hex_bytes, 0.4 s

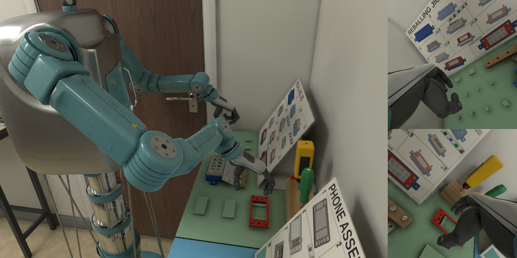R 147 558 688, 0 100 0, 98 0 -22, 70, tips 15 4 124, 21 89 125, 4 89 125. L 112 537 1096, 1 100 -1, -100 1 -4, 8, tips 18 -31 106, 18 -64 108, 6 -43 74. Base. Camera 624, -3 45 89, 100 6 0

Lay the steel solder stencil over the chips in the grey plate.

6969018F07F2819817453800800800800800800800800800800800800800800800EAB800800800800800800800800800800800800
